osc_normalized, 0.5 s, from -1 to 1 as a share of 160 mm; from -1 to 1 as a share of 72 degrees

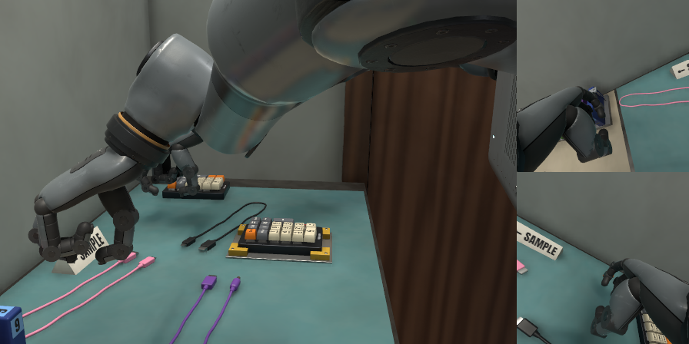R 652 -178 56, -1 2 -100, 100 -10 -1, 23, tips 17 19 107, 26 74 109, 6 44 75, -13 40 66. L 560 224 109, 1 1 -100, -90 -43 -1, 9, tips 17 -28 108, 26 -64 109, 6 -44 74, -13 -40 67. Camera 243 672 348, 26 -93 -26, -96 -27 0

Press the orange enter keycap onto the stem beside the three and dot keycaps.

[0.504, -0.157, -0.031, 0.000, 0.004, -0.504, 0.51, 0.000, 0.000, 0.000, 0.000, 0.000, 0.000, 0.000, 0.000, 0.000, 0.000, 0.000, 0.000, 0.000, 0.000, 0.000, 0.000, 0.000, 0.000, 0.81, 0.000, 0.000, 0.000, 0.000, 0.000, 0.000, 0.000, 0.000, 0.000, 0.000, 0.000, 0.000]
